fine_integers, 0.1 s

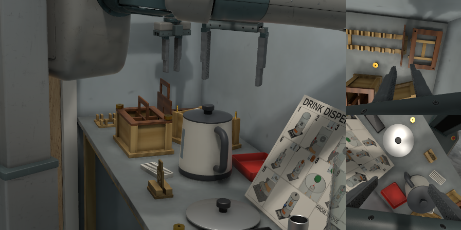R 406 -176 309, 0 0 -100, -35 94 0, 128. L 731 374 206, 0 -1 -100, 98 -18 0, 34. Base. Camera -662 -1063 597, 67 69 -27, 72 -69 3
40562,-17624,30899,-5523,30923,18,12800,73096,37373,20553,24104,20092,-104,3445,0,0,0

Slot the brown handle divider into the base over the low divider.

40561,-17646,30889,-5525,30926,20,12800,74234,41107,19920,26153,17350,66,3445,1,2,-4
